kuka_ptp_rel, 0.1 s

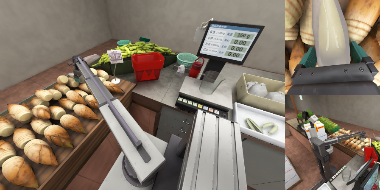R joints 25 223 224 12 -77 137, 866 -349 88, 28 8 -96, 28 -96 0, 94. Torso joints 692. Base. Head -62 46. Camera -7 98 675, 33 -62 -71, -88 -47 0

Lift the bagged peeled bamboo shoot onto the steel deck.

GRIP(87.0)
